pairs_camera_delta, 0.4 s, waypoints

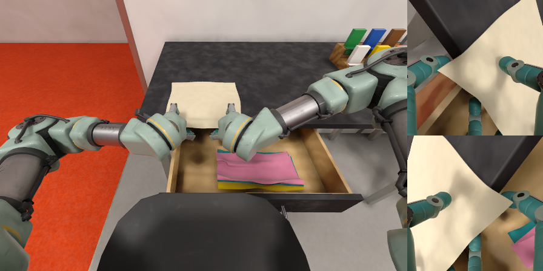R 82 -33 586, 0 -15 99, 0 99 15, 67, tips 0 -41 147, 36 20 147, -36 21 147. L -89 -33 586, 1 -16 99, 0 -99 -16, 67, tips 0 41 147, 36 -20 147, -36 -21 147. Base. Head 0 49. Camera 1207, 0 -66 -75

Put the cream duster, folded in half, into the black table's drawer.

R: position x=+7 y=-1 z=-7 rotation rx=+0.0 ry=+0.0 rz=+0.0 grip=-14 thumb thumb_x=+0 thumb_y=+8 thumb_z=+0 index index_x=-7 index_y=-4 index_z=+0 middle middle_x=+6 middle_y=-4 middle_z=+0 | L: position x=-6 y=-1 z=-7 grip=-16 thumb thumb_x=+0 thumb_y=-8 thumb_z=+0 index index_x=-8 index_y=+4 index_z=+0 middle middle_x=+7 middle_y=+4 middle_z=+0 | base forward=+0 left=+0 turn_left=+0.0
